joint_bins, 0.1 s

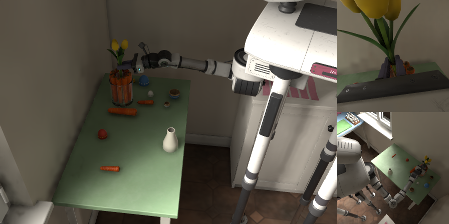R joints 78 60 -88 109 -129 26 11, 868 -70 218, 89 38 -24, 40 -92 0, 15. Torso joints 676. Base. Camera 60 1077 1161, 32 -68 -67, -89 -45 3

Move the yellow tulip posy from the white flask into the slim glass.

128 127 127 126 128 126 127 31 128 128 128 128
